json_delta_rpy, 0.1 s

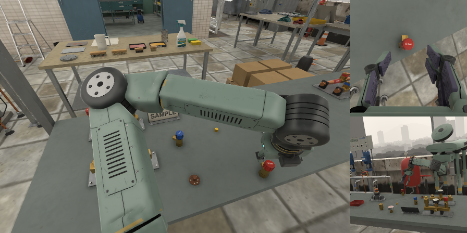R 478 -335 147, 28 -38 -88, -24 -92 32, 64. Base. Head -7 40. Camera 240 -11 538, 76 -10 -65, -13 -99 0

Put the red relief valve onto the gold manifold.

{"arm": {"position": {"x": 3.3, "y": -5.0, "z": -7.0}, "rotation": {"roll": 0.8, "pitch": 2.1, "yaw": 2.5}}}
